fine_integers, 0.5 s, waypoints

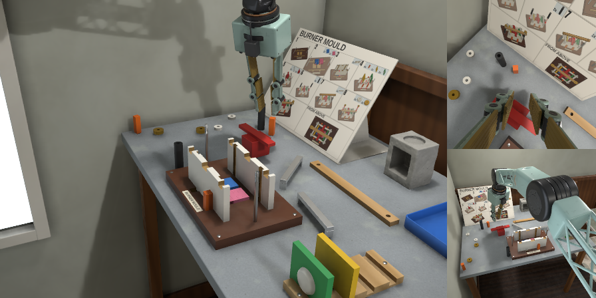R 1161 253 136, 21 13 -97, 53 -85 0, 36. Base. Camera 580 -729 571, 37 81 -45, 91 -41 0
116097,25287,13568,-29337,-8432,-3609,3585,0,0,0

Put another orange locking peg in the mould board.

120735,30886,10472,-27594,-10786,-5055,3585,0,0,1
